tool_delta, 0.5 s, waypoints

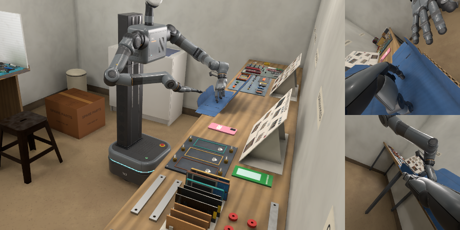R 150 753 1838, 27 95 14, 82 -31 48, 28, tips 58 103 74, 33 143 96, 6 153 102, -23 151 88. L 373 733 1849, 20 97 -10, 32 3 95, 41, tips 16 -8 124, 27 -86 125, 6 -44 73, -13 -41 65. Base. Camera 1574, 3 43 90, 100 -7 0

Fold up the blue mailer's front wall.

R470469436513507518499t500501500i500500500m500500500r501493509 L503504514497501501504t501503500i500498500m500500500r500500500 B500500500
